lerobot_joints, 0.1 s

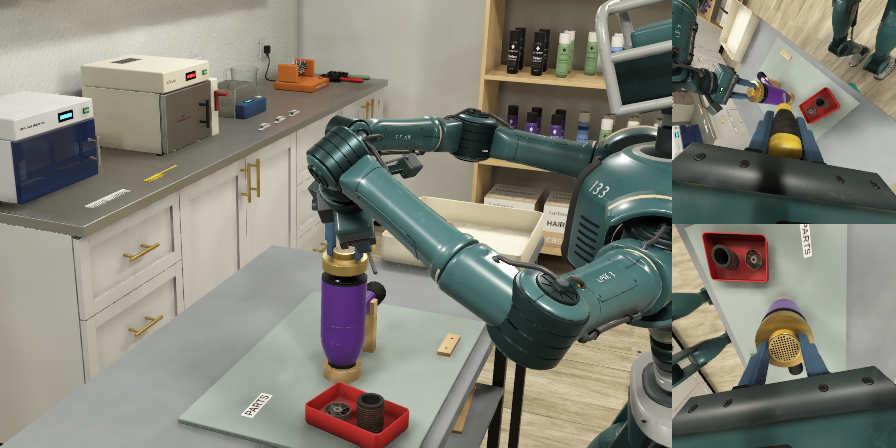R joints 97 7 -86 64 -86 98 -28, 534 -6 1077, 0 0 -100, 100 -8 0, 41. L joints 101 69 -76 94 -46 88 -126, 436 256 1209, 3 -71 -71, -31 66 -68, 29. Torso joints 429. Base. Camera 149 1352 1622, 27 -90 -33, -96 -29 2
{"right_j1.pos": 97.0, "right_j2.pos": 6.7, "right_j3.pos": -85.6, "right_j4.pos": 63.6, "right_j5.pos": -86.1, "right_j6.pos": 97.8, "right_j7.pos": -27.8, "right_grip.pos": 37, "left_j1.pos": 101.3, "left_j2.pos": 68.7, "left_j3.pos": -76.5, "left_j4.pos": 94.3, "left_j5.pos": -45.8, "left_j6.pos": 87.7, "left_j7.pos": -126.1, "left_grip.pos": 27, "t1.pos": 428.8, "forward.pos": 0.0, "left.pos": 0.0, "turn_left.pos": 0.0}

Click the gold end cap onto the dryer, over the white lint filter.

{"right_j1.pos": 96.6, "right_j2.pos": 6.8, "right_j3.pos": -85.8, "right_j4.pos": 64.0, "right_j5.pos": -86.5, "right_j6.pos": 97.3, "right_j7.pos": -27.7, "right_grip.pos": 28, "left_j1.pos": 101.3, "left_j2.pos": 68.8, "left_j3.pos": -76.4, "left_j4.pos": 94.3, "left_j5.pos": -45.7, "left_j6.pos": 87.7, "left_j7.pos": -126.1, "left_grip.pos": 1, "t1.pos": 428.9, "forward.pos": 0.0, "left.pos": 0.1, "turn_left.pos": 0.0}
